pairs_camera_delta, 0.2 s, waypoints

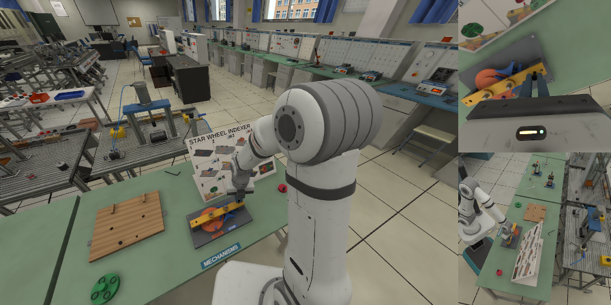R 45 216 700, 0 76 65, 100 -6 7, 10. Base. Camera 715, 0 -76 -65

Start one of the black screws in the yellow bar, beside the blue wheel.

position x=+0 y=+8 z=+7 grip=-10 | base forward=+0 left=+0 turn_left=+0.0
